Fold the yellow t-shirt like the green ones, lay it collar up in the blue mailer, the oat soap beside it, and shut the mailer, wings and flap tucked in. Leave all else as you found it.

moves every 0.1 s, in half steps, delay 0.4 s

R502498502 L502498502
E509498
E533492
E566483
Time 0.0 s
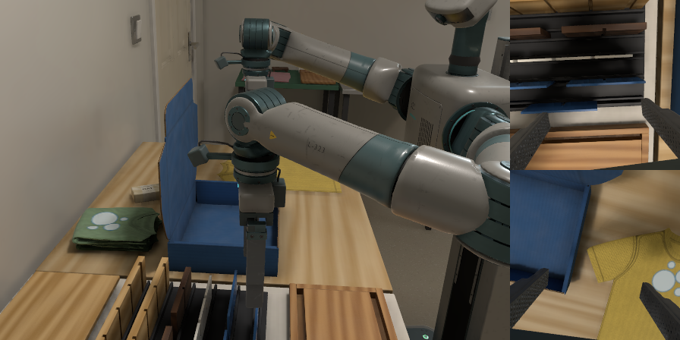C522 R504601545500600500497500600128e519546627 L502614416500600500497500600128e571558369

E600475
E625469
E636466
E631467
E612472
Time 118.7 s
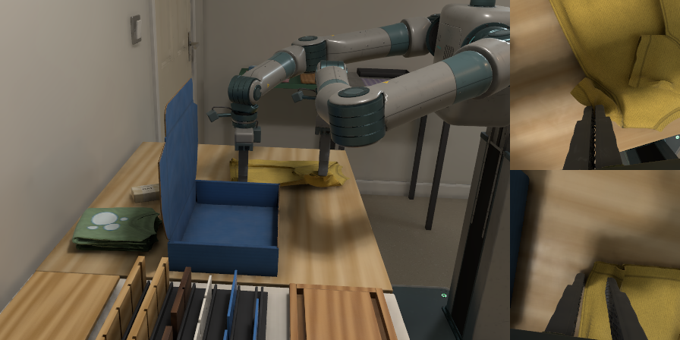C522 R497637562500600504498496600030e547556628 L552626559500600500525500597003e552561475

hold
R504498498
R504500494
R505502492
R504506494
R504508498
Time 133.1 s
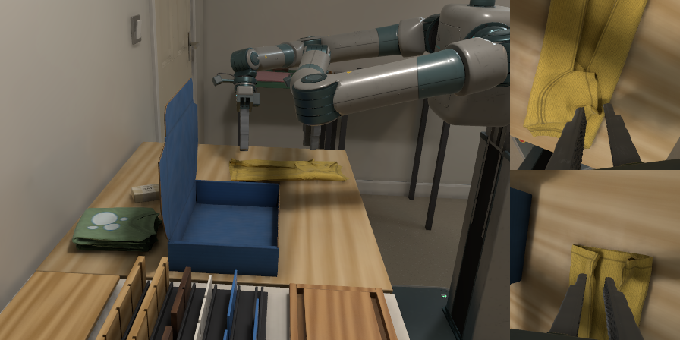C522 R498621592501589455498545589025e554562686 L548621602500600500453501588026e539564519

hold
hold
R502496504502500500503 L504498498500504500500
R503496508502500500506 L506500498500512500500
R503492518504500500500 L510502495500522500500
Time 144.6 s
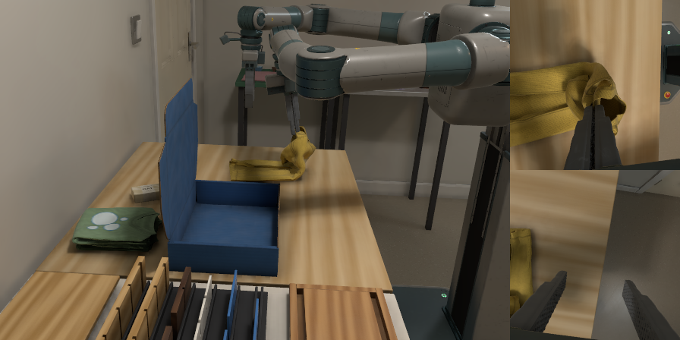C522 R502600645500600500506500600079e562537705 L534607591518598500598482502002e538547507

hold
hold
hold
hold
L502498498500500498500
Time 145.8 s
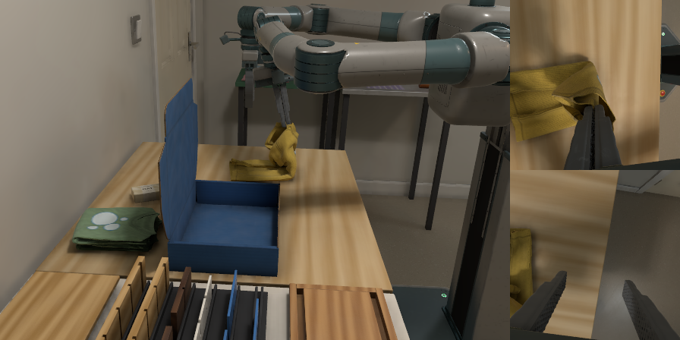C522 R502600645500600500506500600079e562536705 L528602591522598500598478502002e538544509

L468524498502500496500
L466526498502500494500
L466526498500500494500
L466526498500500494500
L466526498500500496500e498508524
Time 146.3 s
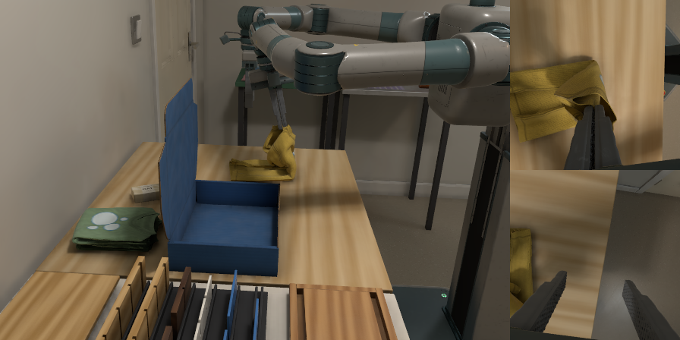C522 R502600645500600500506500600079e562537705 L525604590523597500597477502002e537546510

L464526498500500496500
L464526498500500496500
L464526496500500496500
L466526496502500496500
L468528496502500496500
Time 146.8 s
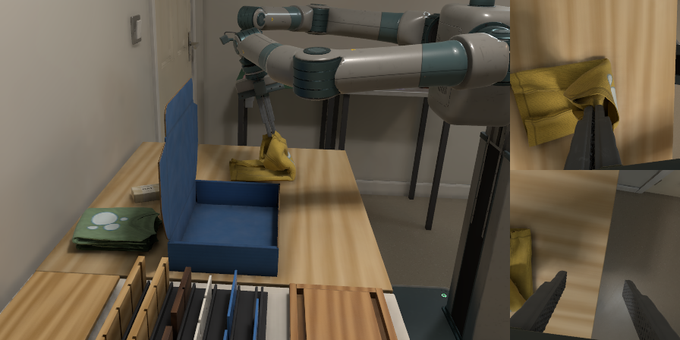C522 R502600645500600500506500600079e562537705 L517610590528596500596472502002e537549514

L470528498502500496500
L472530498500500496500
L472530498500500496500
L472532498500500496500
L472532498500500496500
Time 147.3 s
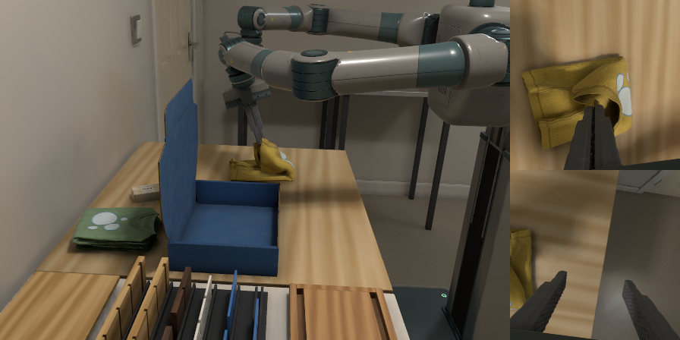C522 R502600645500600500506500600079e562537705 L510616590531595501595469502002e537551519

L474532498500500496500
L474530498500500496500
L474530496500500496500
L474530498500500496500
L476528498
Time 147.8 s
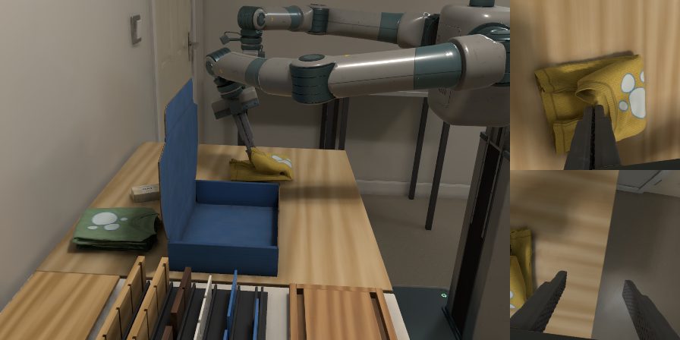C522 R502600645500600500506500600079e562537705 L503622590535594501594465502002e537555526

L478526497500500498500
L484518497
L490512497
L498506496500500500500
hold
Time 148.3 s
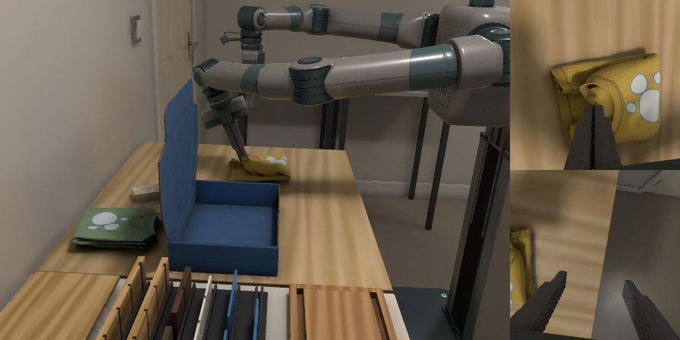C522 R502600645500600500506500600079e562537705 L497629590538593501593462502002e538557535

hold
L504498498
hold
hold
L506494500
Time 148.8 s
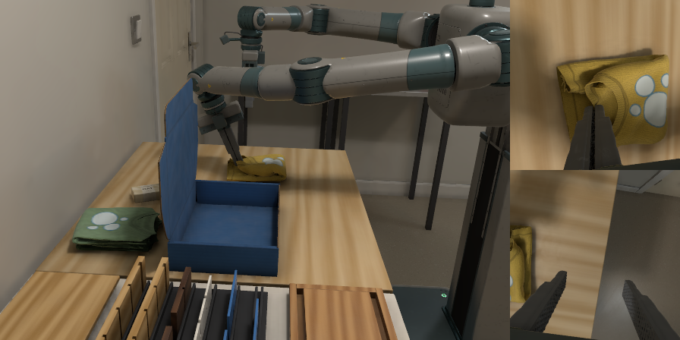C522 R502600645500600500506500600079e562537705 L495632590539592501592461502002e539558541

L510490499
L516484499500500502500
L522478497
L528470496500500504500
L532464496500500504500e495484454
L534462496500500504500e495482456
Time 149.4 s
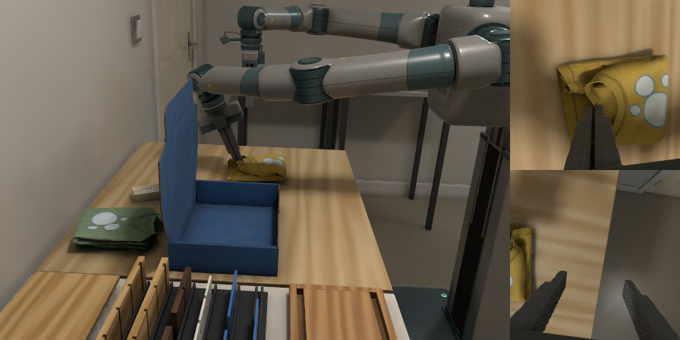C522 R502600645500600500506500600079e562537705 L495631590538592501592462502002e539558540

L534462498500500504500e497482460
L534462498500500504500e499486462
L534462498500500504500e498484468
L534462498500500504500
L534462498500500504500
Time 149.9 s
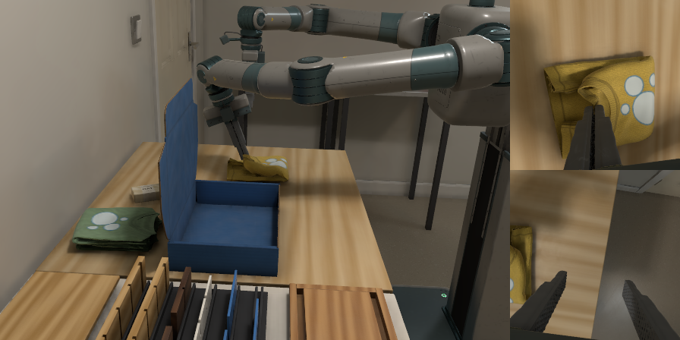C522 R502600645500600500506500600079e562537705 L499626590535594500594465502002e537556530

L536464500500500504500
L538466499500500504500
L540466499500500506500
L540468499500500506500
L540468497500500506500
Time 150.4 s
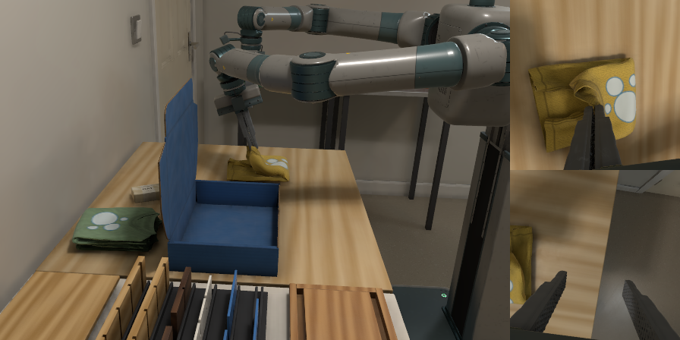C522 R502600645500600500506500600079e562537705 L506619590532595500595468502002e537552522

L540470497500500506500
L540470497500500506500
L540470499500500506500
L542470499500500506500
L542470499500500506500
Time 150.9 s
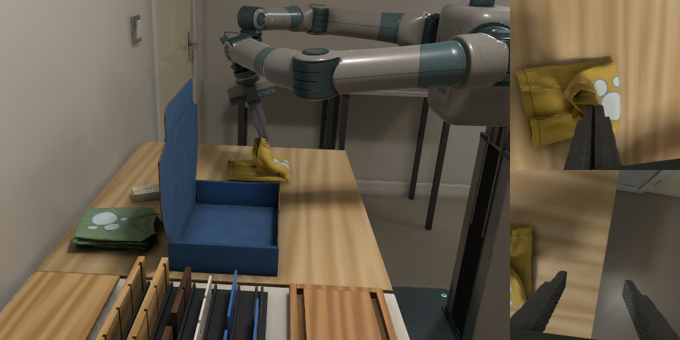C522 R502600645500600500506500600079e562537705 L513612590528596500596472502002e537549516

L542468499500500506500
L540470499500500506500
L540482499500500506500e501486488
L540496499498500506500
L542510499498500506500
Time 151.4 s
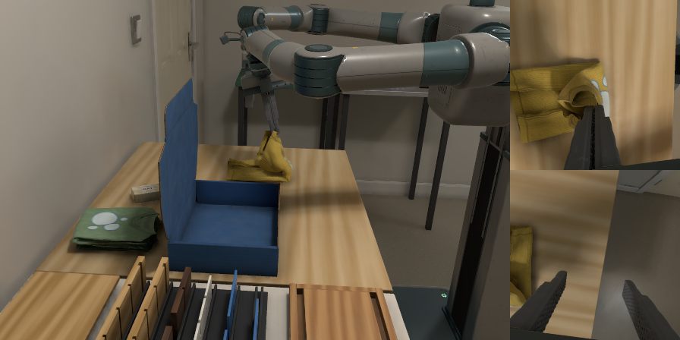C522 R502600645500600500506500600079e562537705 L521607590523597501597477502002e537547511

L542518499501500508500
L542524497501500508500
L544526497501500508500
L544526499501500508500
L544526499500500506500
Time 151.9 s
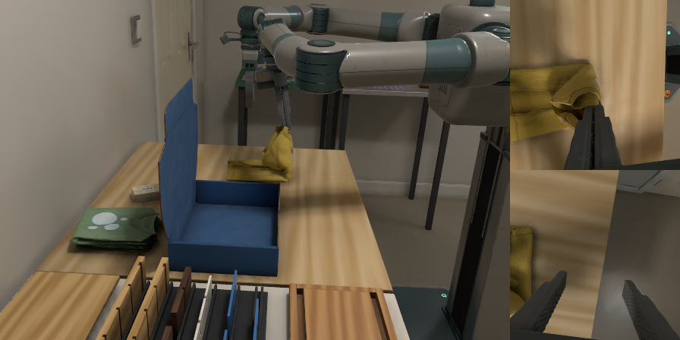C522 R502600645500600500506500600079e562536705 L529604590518598500598482502002e538544508

L542526499501500508500
L542526499501500508500
L542526499501500508500
L542526499498500506500
L542526499499500508500
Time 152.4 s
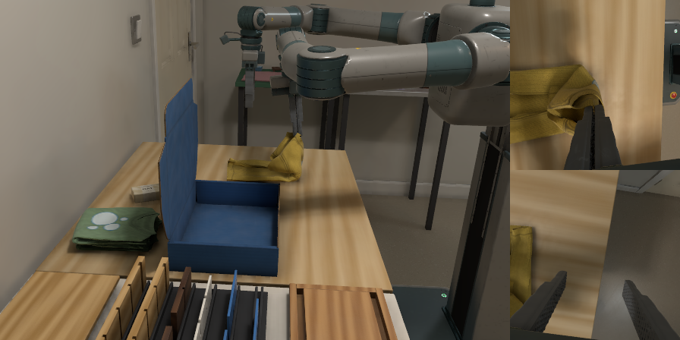C522 R502600645500600500506500600079e562537705 L537609590512599500599488503002e538547506

L542526499501500508500
L542528499501500508500
L542534499
L542538499500500504500
L542540501
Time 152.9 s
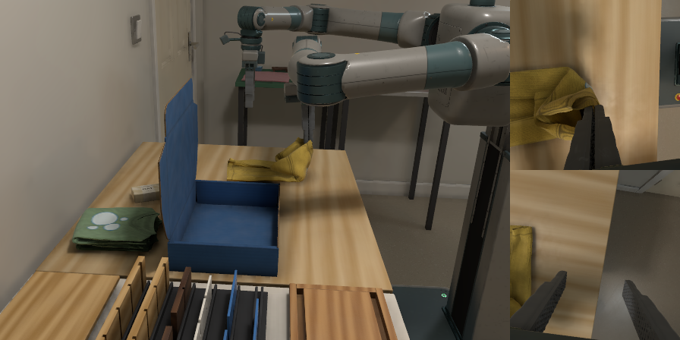C522 R502600645500600500506500600079e562537705 L545615590507600500600493503002e539550506

L542540501500500504500
L544540499
L544540499500500504500
L544540499500500504500e503526512
L542540499500500504500
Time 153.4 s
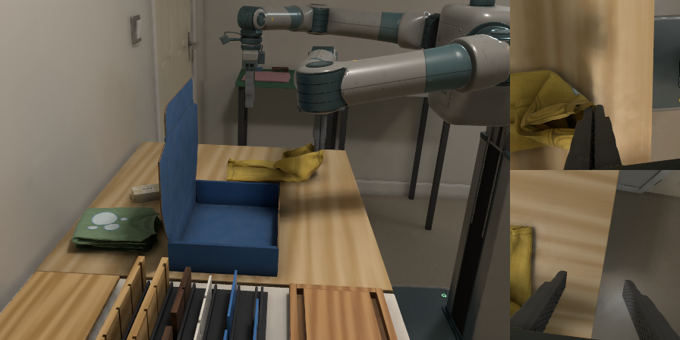C522 R502600645500600500506500600079e562537704 L553622590503600500600497503002e539555507

L538538499500500504500
L534534500
L528528500
L520520499
L514512499
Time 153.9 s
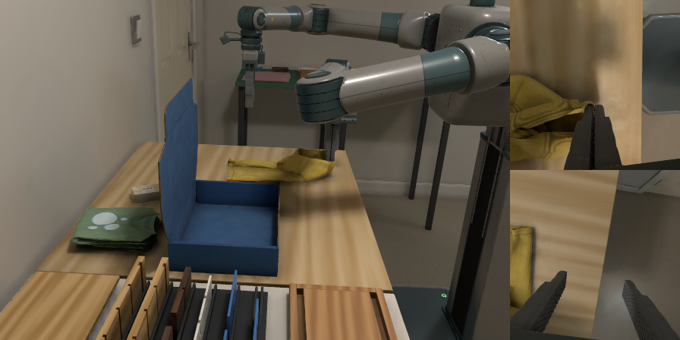C522 R502600645500600500506500600079e562537704 L562631591501600500600499503002e540561509

hold
hold
hold
hold
hold
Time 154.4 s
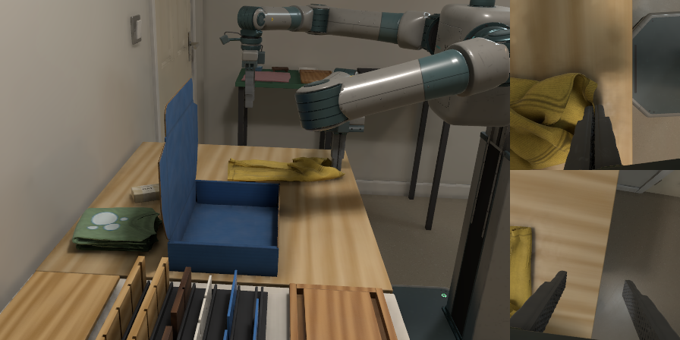C522 R502600645500600500506500600079e562537704 L567637591500600500600500503002e540566511

L504496500500500500518
L506494500500500500528
L506490500
L506488498
L504490498
hold
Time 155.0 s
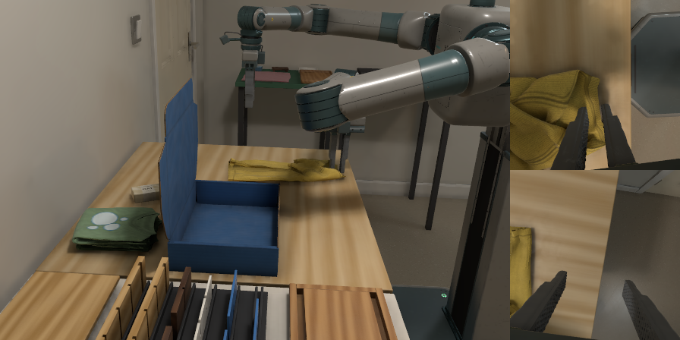C522 R502600645500600500506500600079e562537704 L567637591500600500600500503030e540566511

hold
hold
L502488498
L502476500
L500458500500498500500
L494444502500494500500
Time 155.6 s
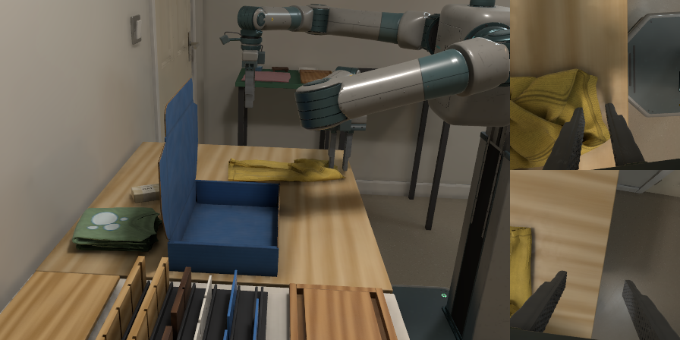C522 R502600645500600500506500600079e562537704 L568635591500600500600500503030e540565511

L482438507500486500500
L471442514500476500500
L463446518500468500500
L457450521500464500500
L455450521500462502500
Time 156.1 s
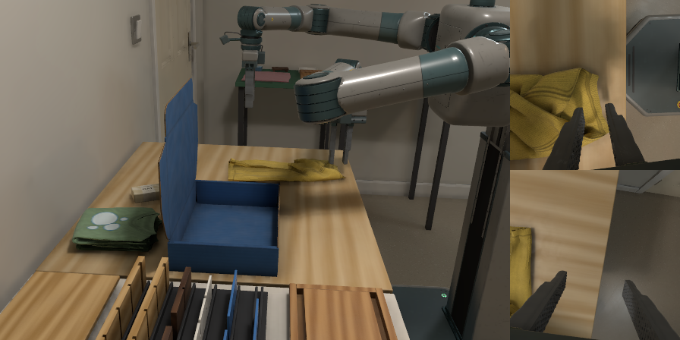C522 R502600645500600500506500600079e562537704 L567629591500600500600500505030e539562511

L457450519500462500500
L459450519500462500500
L461454519500466500500
L469462516500472502500
L477472512500480502500
